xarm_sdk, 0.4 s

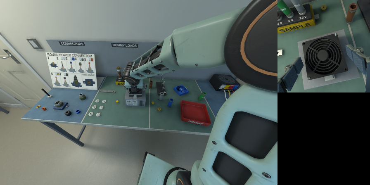R 427 371 134, 51 20 -84, 36 -93 0, 107. Camera -6 166 590, 64 27 -72, 38 -92 0
arm.set_servo_cartesian([427.4, 371.4, 133.5, -179.9, -32.8, 21.0])
arm.set_gripper_position(656)

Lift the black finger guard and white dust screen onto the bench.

arm.set_servo_cartesian([426.8, 371.6, 131.1, -179.8, -32.9, 21.0])
arm.set_gripper_position(521)
